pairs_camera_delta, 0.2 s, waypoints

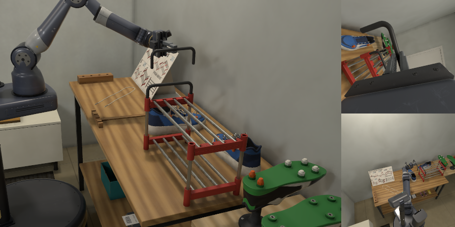R 13 -273 1594, 63 36 -69, 3 -89 -45, 12. Base. Camera 765, 5 -92 -39

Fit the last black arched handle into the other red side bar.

position x=+16 y=-6 z=-7 rotation rx=-3.1 ry=-2.1 rz=+0.7 grip=-12 | base forward=+0 left=+0 turn_left=+0.0
